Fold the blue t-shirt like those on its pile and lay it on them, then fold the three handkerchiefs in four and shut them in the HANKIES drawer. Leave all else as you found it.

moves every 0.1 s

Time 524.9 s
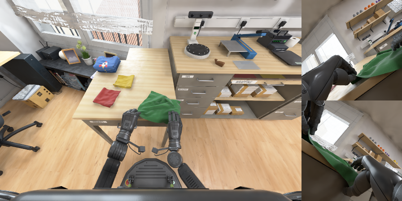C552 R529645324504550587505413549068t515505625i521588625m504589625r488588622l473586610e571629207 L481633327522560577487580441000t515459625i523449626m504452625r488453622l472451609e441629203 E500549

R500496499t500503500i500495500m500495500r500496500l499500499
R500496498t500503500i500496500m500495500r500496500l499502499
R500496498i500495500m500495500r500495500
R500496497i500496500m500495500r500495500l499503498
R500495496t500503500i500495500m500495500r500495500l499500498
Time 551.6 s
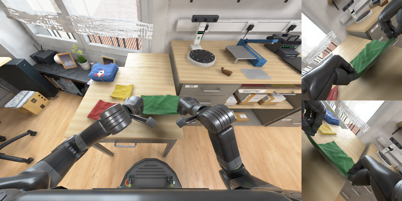C553 R537616319496599517476483595000t513542625i523551626m503551626r488546622l472588610e583628248 L486613317504598517477518404000t515458625i523449626m504452625r488453622l472451609e417618274 E500549

hold
hold
L499500501
hold
hold
L500499500
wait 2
R500499503499499499500 L500500505498500500500
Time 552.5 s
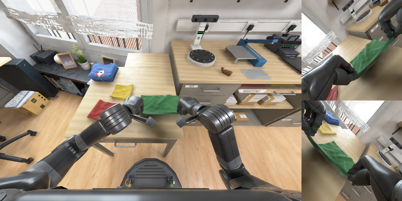C553 R537616319496599517476483595000t513542625i523551626m503551626r488546622l472588610e583628248 L485613318504598517477518404000t515458625i523449626m504452625r488453622l472451609e417618274 E500549

R500499507497499498500 L500499510496500501500
R499499513494499497500 L500499516494500501500
R499499518492499496500 L500499521492499501500
R499499521492499496500 L501499524491499502500
R499499522492498496500 L501499524492499502500
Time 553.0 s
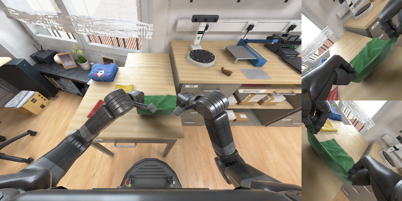C553 R537615326501600506473494596000t513543625i523551626m503551626r488546622l472588610e581625261 L486613326501600505477505403000t515458625i524449626m504452625r488453622l472451609e421615280 E500549

R499500523492497495500 L500501525491499502500
R499501524491496495500 L500502528490499502500
R499503526491496495500 L500504530490499502500
R499505527491496494500 L500507531490499503500
R500507526491496494500 L500510529490499502500
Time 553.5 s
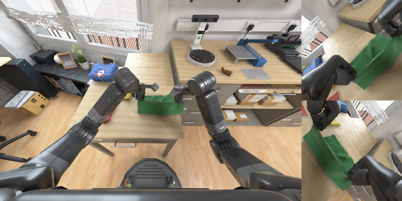C553 R537617339511599490467513594000t513543625i523551626m503551626r488546622l472588610e577617276 L486615340497599487479486403000t515458625i524449626m504452625r488453622l472451609e427609289 E500549

R500508524491496494500 L500510526490499502500e505483517
R499508521492496495500 L501511523491500502500e500480518
R499509518493497495500 L500511521492500502500e498479516
R500511516494498496500 L500513518493500502500e499481514
R500511516494498496500 L499514517494500501500e500482512
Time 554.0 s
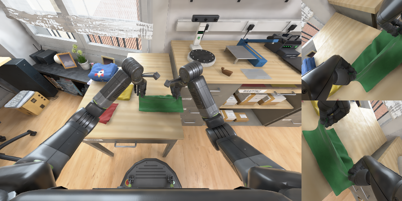C553 R537622349521595476464531588000t513543625i523551626m503551626r488546622l472588610e574610286 L486622352494595470480469407000t515457625i524449626m504452625r488453622l472451609e429599297 E500549

R499513514494497496500 L499516516493500501500e502484511
R499513513495497496500 L499515514493500501500e504484511
R500513509496498497500 L500514510495500502500e504488509
R500509506496499497500e499494507 L500511507496499501500e503491506
R500504502e501495504
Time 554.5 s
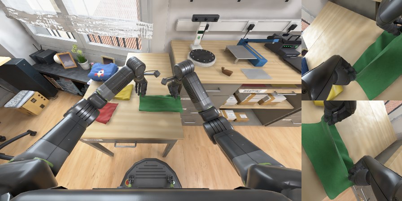C553 R537629355528590467463542583000t513543624i523551626m503552626r488546622l472588610e571606291 L486629358492591459482458411000t515457625i524449626m504452625r488453622l472451609e431592302 E500549

L499500500500500500500
hold
hold
hold
R500502504496501499500e499491508 L500502502496500501500
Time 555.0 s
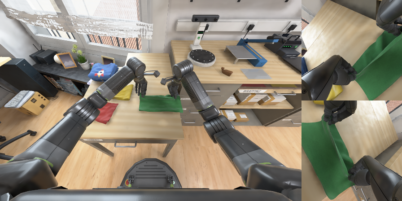C553 R537630355529590467463542583000t513543624i523551626m503552626r488546622l472588610e571606291 L486630358492591459482458411000t515457625i524449626m504452625r488453622l472451609e431591302 E500549

R500505507491502498500e498482516 L500505505491500502500
R500506510489502497500e496477519 L501506507489500503500
R499506510490502497500e493477518 L500506506489500503500
R499505509490502497500e491476518 L500505505489500502500
R500504507491502497500t504520491r500501500e489477517 L500504505491500502500i496514494
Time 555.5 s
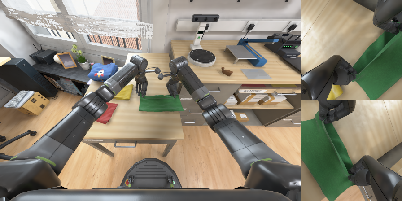C553 R537633359531581450468558575000t513543624i523551626m503552626r488546622l472588610e568595300 L486633361488581442484441421000t515457625i524449626m504452625r488453622l472451609e442585306 E500549

R500501506494502498500t504514494i497490496m501496497r499503500l500494501e492481512 L500502504495500501500t501485494i497510496m501502498r500497500l500498500
R499498504t503506498i498496498m501498498r500503500l497481502e497488507 L500499503t500494498i498504498m500499499r500496500l500496500
R499497503t503494500i499508501m501506499r499509500l500478501e500492504 L499497502500500500500t500506500i499492501m500491500r500489500l500491500
R499497503501499500500t503497501i499503500m500501500r500506500l501478498e499493504 L499496503t500503500i498500499m500496500r500495500l500495500
R498496503t503490500i499509499m500506499r500508500l502492497 L500497503t500509500i498494499m500491500r500492500l500493500
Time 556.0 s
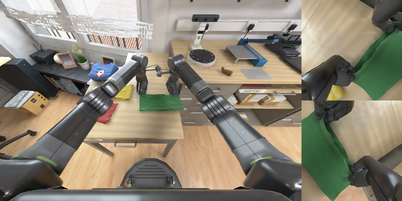C553 R537633362532577445470563572000t515540624i521555626m504555625r487553621l472564612e566588304 L486633363488578438484437424000t515460624i521444626m504446625r488445622l472444609e447581308 E500549

R498497503t501496500i499502499m500502500r500504500l500496498 L500497503t500503500i499500499m500498500r500499500l500498500
R499497503t500492500i500506499m500507500r500508500l500505499 L500497502t500507500i500493500m500493500r500493500l500493500
R499497503t499498500i500501500m500502500r500504500l500502499 L500497503t500502500i500498500m500498500r500497500l500497500
R498496503t499493500i500507500m500507500r500508500l501507499 L500497503t500507500i500493500m500493500r500492500l500492500
R498497503500499500500t500498500i500502500m500502500r500502500l500502500 L499497503t500502500i500498500m500499500r500498500l500498500
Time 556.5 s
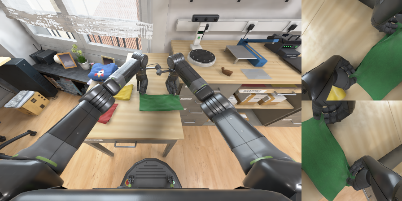C553 R536632364532578446470563572013t515533624i521561625m504561625r487562622l472564609e564586305 L486632365488578438484437424012t515466624i521440625m504439625r488439622l472438609e450578308 E500549

R498497503t500493500i500507500m500507500r500507500l500507500 L499497502t500507500i500493500m500494500r500494500l500493500
R499497503t500498500i500502500m500502500r500502500l500502500 L500497502t500502500i500498500m500499500r500499500l500498500e505490503
R499496503t500493500i500507500m500507500r500507500l500507500 L500497502t500507500i500493500m500493500r500493500l501493500e505488503
R499497502t500494500i500505500m500506500r500505500l500505500 L499496502t500507500i500494500m500493500r500493500l501493500e506491503
R499498501i500505500m500505500l500505500 L499497501e505495501
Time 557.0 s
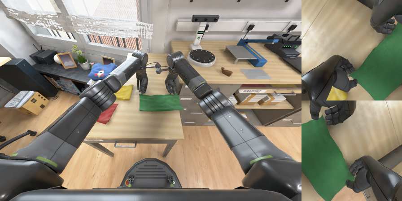C553 R536631366533578446469563571029t515525624i521569625m504569625r487570622l472572609e562584306 L486631367487578438484437424028t515474624i521432625m504432625r487431622l473429609e451574309 E500549

Rr500502500 Ll500497500e503497501
hold
hold
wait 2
L499499498
L499499497
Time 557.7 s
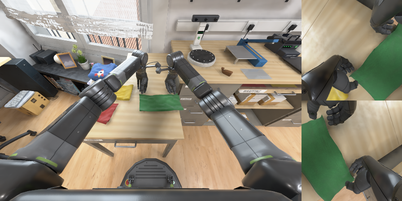C553 R536631367533578446469563572034t515522624i521571625m504571625r487572622l472574609e562584306 L486631368488578438484437424034t514478624i521429625m504428625r487428622l473426609e451574310 E500549

hold
hold
hold
R499493498502499501500r500501500 L500493498502500500500i500499500
R498486498505497502500t500498500i500501500m500502500r500502500l500502500 L500487498505500499500t501502500i500498500m500499500r500499500l500499500
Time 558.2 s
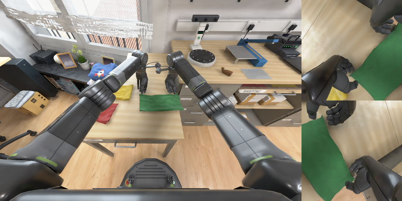C553 R536630366533578447469562572034t515522624i521571625m504571625r487572622l472574609e563584306 L486630367488578439485438423034t514478624i521429625m504428625r487428622l473426609e450575309 E500549

R497480498507496503500e517500498 L499481497508500498500
R495476497509495504500i500502500m500502500r500502500l500502500e521497498 L499477497510500498500i500498500m500498500r500498500l500498500
R495474497509495505500e520498497 L499475497510500498500t500501500
R496475497509495505500t500499500i500502500m500501500l500501500 L499475497510500498500t500501500i500499500m500498500r500498500l500498500
R497480497507496504500 L499480497508500498500
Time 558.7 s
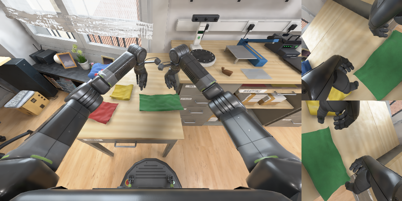C553 R534619366531588463458548577038t515520624i521574625m504574625r487574622l472576609e573584304 L486619367490588454483453414038t515480624i521426625m504426625r487426622l473424609e436577309 E500549

R497484498505497503500 L500485498506500498500t500501500
R498491499503498502500 L500492498
hold
R500499499
hold
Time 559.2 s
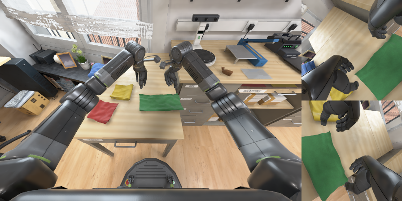C553 R533615366529590468454542578039t514520624i521574625m504574625r487574622l472576609e575584304 L486616367492591459482458411039t515480624i521426626m504426625r487425622l473423609e434578308 E500549

hold
hold
L500499500
hold
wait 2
R500498495502498502500t501499500m500501500r500501500l500501500 L496496498502501500500
